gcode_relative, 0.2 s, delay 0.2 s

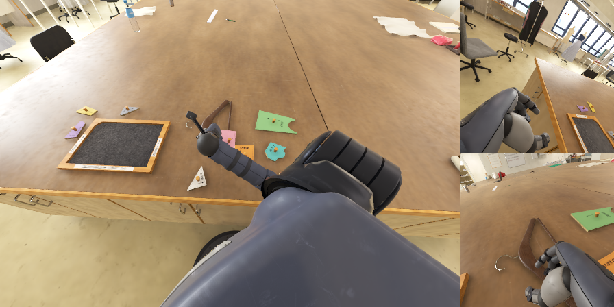R 521 -282 80, 70 13 -70, 11 -99 -8, 24, tips 15 20 124, 15 74 125, 6 44 74, -10 41 66, -21 39 59. L 469 424 247, 63 -62 -47, -66 -74 11, 23, tips 15 -20 124, 15 -73 125, 6 -44 74, -10 -40 66, -22 -39 60. Base. Camera 102 -50 595, 41 -39 -82, -69 -72 0

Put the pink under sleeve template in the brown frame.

T1 G91 G1 X-31.7 Y-29.5 Z-3.8 A1.8 B-1.8 C1.1 S23.7
T2 G91 G1 X0.0 Y0.0 Z0.0 A0.0 B0.0 C0.0 S23.3
